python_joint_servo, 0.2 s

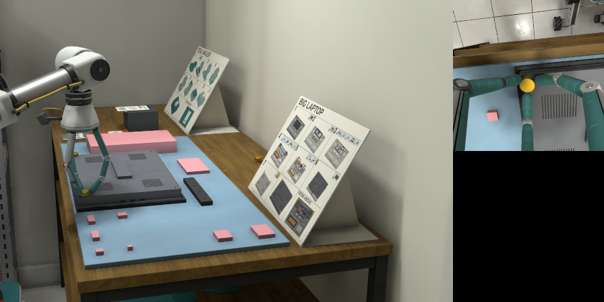R joints 109 105 -74 128 -79 106 150, 327 -415 62, 0 0 -100, 58 81 0, 23, tips 0 -18 199, 14 9 200, -17 8 200. Torso joints 165. Base. Camera 228 -1886 553, 28 92 -27, 96 -29 1
arm.servo_j([1.900, 1.825, -1.300, 2.227, -1.378, 1.848, 2.619])
arm.gripper.move(0.023)
arm.move_thumb(0.000, -0.018, 0.199)
arm.move_index(0.014, 0.009, 0.200)
arm.move_middle(-0.017, 0.008, 0.200)
torso.move(0.165)
base.move(0.000, 0.000, 0.000)

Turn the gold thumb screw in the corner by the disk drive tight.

arm.servo_j([1.915, 1.823, -1.309, 2.225, -1.376, 1.856, 2.079])
arm.gripper.move(0.028)
arm.move_thumb(0.000, -0.020, 0.199)
arm.move_index(0.016, 0.010, 0.200)
arm.move_middle(-0.019, 0.009, 0.200)
